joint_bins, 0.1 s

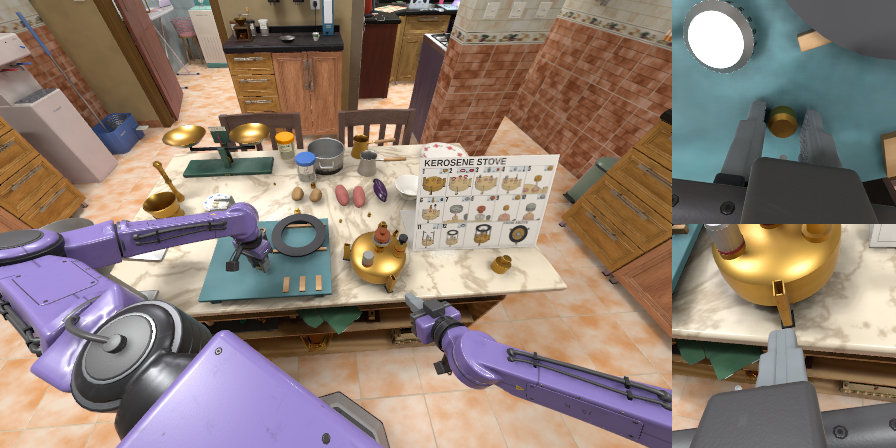R joints 91 39 54 125 -10 41 -99, 441 11 104, 53 63 -57, 77 -64 0, 0. L joints 93 101 62 120 -81 -81 51, 339 445 51, 0 0 -100, 9 -100 0, 31. Torso joints 769. Base. Head 31 49. Camera 117 40 702, 56 34 -75, 51 -86 0

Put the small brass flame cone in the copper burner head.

128 128 128 128 128 128 128 0 128 128 128 128 128 128 128 45 128 128 128 128 128 128
